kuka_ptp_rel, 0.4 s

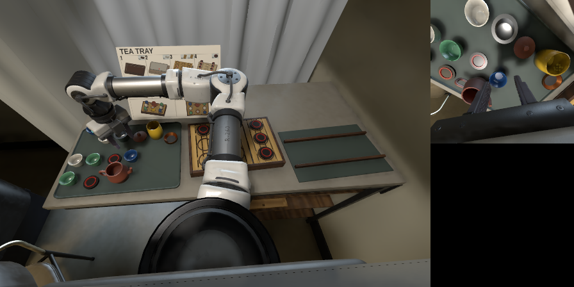R joints 15 93 -89 105 -87 90 -140, 631 301 106, 1 0 -100, 77 -64 0, 49. Torso joints 624. Base. Camera 242 -5 605, 58 -4 -82, -6 -100 0

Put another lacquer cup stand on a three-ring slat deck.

PTP_REL {A1 -9.08, A2 -2.84, A3 -3.58, A4 -5.78, A5 -3.23, A6 -2.96, A7 -3.09}
